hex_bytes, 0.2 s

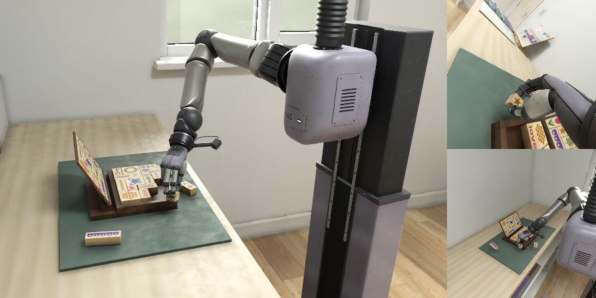R -110 507 975, -8 97 -25, -29 -26 -92, 21, tips 13 23 105, 20 57 105, 5 56 106, -9 35 49. Base. Camera 580, 1 37 93, 100 -3 0

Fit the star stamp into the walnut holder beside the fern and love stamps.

7197947B575B715AC7EB0800800800800800800800800800800800800800800800
